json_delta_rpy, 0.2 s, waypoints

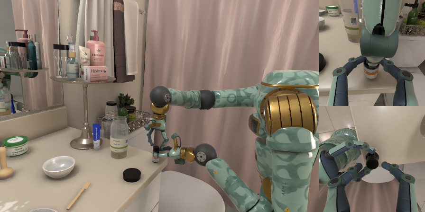R 392 142 63, 0 0 -100, 100 -9 0, 28, tips 0 -19 96, 0 19 96. L 390 143 40, 96 -7 -26, -7 -100 0, 20, tips 0 15 96, 0 -15 97. Camera 126 686 359, 43 -87 -25, -89 -46 7

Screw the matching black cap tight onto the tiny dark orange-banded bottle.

{"right": {"position": {"x": 0.5, "y": -0.2, "z": 0.1}, "thumb": {"thumb_x": 0.0, "thumb_y": 0.5, "thumb_z": 0.0}, "index": {"index_x": 0.0, "index_y": 0.1, "index_z": 0.0}}, "left": {"position": {"x": -0.2, "y": 0.0, "z": -0.1}, "grip": 0.03, "thumb": {"thumb_x": 0.0, "thumb_y": -4.0, "thumb_z": 0.0}, "index": {"index_x": 0.0, "index_y": 5.0, "index_z": 0.0}}}
